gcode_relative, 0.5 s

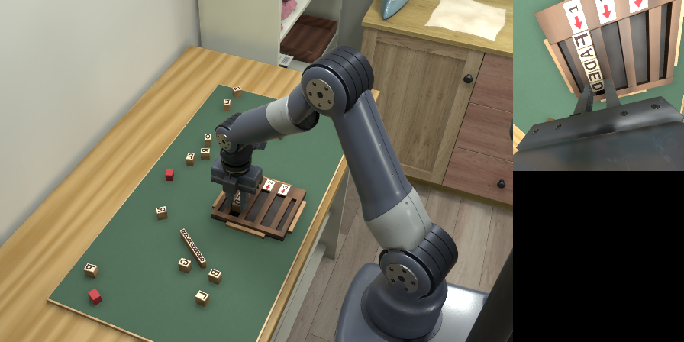R 480 -170 50, 0 -1 -100, -100 7 0, 23. Base. Camera 141 713 1079, 22 -68 -70, -95 -32 1

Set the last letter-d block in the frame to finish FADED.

G91 G1 X-0.3 Y-0.5 Z-2.9 A0.0 B0.0 C0.0 S37.7
